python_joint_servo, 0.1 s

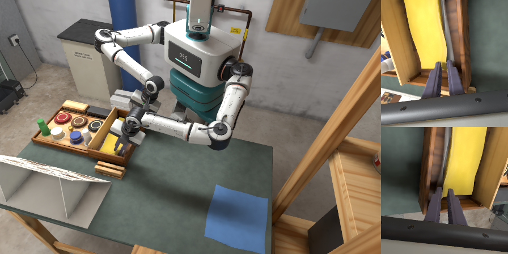R joints 98 10 -106 113 -98 96 70, 376 -79 42, 23 -34 -91, 49 -77 41, 14. L joints 79 27 -83 90 81 -67 -87, 538 17 43, 19 -37 -91, -48 77 -41, 14. Torso joints 342. Base. Camera 822 658 898, -52 -45 -73, -70 71 7
right.servo_j([1.706, 0.179, -1.852, 1.980, -1.703, 1.675, 1.229])
right.gripper.move(0.014)
left.servo_j([1.374, 0.480, -1.448, 1.564, 1.412, -1.171, -1.525])
left.gripper.move(0.014)
torso.move(0.342)
base.move(0.000, 0.000, 0.000)

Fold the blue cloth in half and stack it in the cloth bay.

right.servo_j([1.724, 0.172, -1.827, 1.984, -1.675, 1.693, 1.233])
left.servo_j([1.390, 0.496, -1.436, 1.588, 1.426, -1.192, -1.518])
